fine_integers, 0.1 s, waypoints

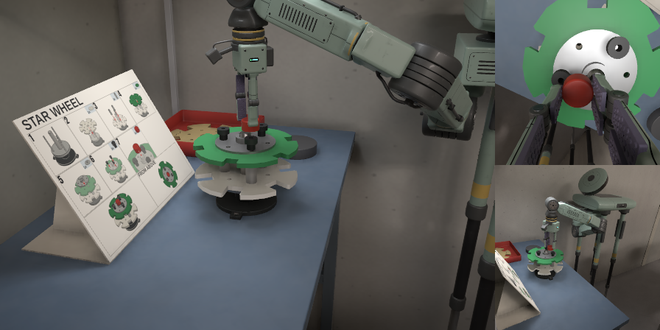R 637 260 1075, -1 0 -100, 50 -87 -1, 35. Base. Camera 356 1204 1380, 27 -88 -39, -96 -29 -1
63739,25964,107484,-30301,-8110,136,3450,0,0,0

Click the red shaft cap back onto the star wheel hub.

65460,24020,106584,-30346,-8124,44,2779,40,-11,1
